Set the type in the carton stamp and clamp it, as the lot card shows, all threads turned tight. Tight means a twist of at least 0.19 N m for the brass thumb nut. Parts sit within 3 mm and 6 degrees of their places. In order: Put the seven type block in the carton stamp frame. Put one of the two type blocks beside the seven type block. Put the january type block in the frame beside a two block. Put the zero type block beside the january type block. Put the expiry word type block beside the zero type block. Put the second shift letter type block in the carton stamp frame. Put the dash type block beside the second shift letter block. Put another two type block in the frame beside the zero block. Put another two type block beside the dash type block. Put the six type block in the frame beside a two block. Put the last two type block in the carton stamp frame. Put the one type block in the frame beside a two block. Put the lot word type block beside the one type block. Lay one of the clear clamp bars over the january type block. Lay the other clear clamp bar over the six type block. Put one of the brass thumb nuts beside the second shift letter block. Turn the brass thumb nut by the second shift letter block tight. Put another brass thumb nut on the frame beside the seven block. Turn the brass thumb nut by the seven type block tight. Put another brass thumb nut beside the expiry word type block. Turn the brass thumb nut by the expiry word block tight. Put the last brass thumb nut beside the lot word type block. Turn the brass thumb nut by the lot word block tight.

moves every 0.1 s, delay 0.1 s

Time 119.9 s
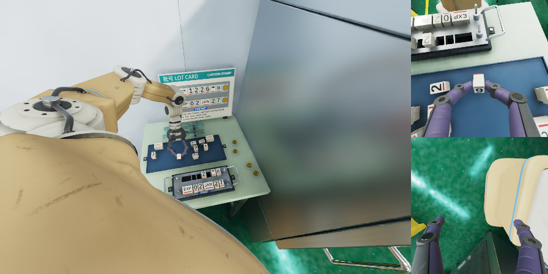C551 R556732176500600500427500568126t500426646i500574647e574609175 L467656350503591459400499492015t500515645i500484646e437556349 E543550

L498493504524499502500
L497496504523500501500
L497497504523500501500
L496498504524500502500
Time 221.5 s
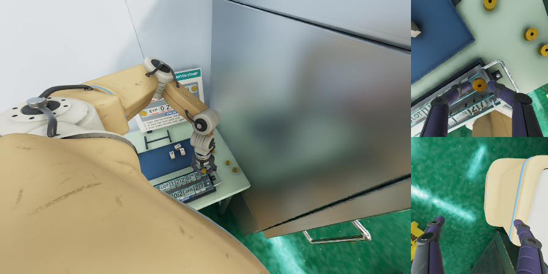C551 R556732176500600500427500568126t500426646i500574647e575608175 L500652324500600500600500496030t500523646i500477647e464554351 E543550

L499499499500442500500t500501500
L499499499500442500500
L499499499500441500500e499504499
L500499499501440500500
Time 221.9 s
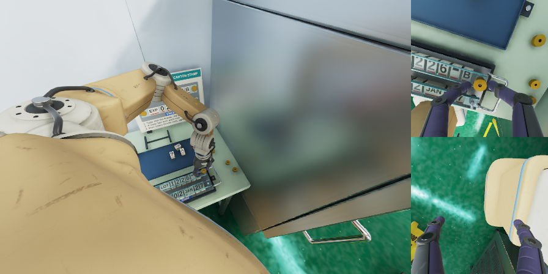C551 R556732176500600500427500568126t500426646i500574647e576608175 L500653324500600500558500582031t500524646i500477647e462557350 E543550

L500498499500442500500
L500498499500441500500
L499499500500440500500
L499499499500442500500
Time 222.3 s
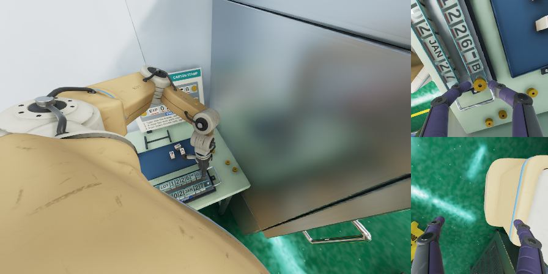C551 R556731176500600500427500568126t500426646i500574647e576608175 L500652324500600500484500599031t500524646i500477647e461559350 E543550

L499499499500441500500e499503499
L500499499500442500500e502496501
L500499500500442500500
L500499499500442500500e499501500
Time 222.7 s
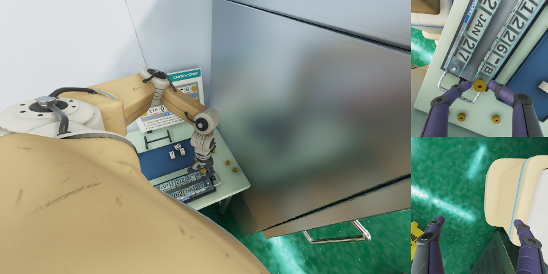C551 R556732176500600500427500568126t500426646i500574647e575608175 L500653324500600500408500540031t500524646i500477647e461560350 E543550

L499499499500441499500
L499498499501441499500t500496500i500506499e501497501
L499499499500441500500
L500499499500445500500t500496500
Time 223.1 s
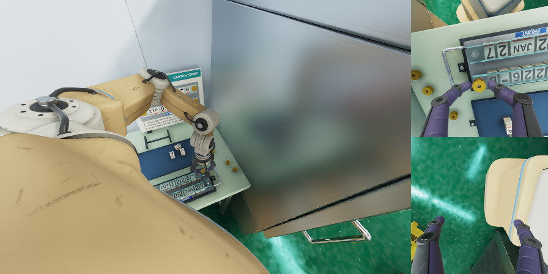C551 R555732176500600500427500568126t500426646i500574647e575608175 L500652324500600501407500464027t500522646i500479647e461560350 E543550

L499499500500466500500i500501500
L499499500500488500500t500497499i500507498e501497501
L499498499500498500500t500493498i500513496
Lt500491497i500517494
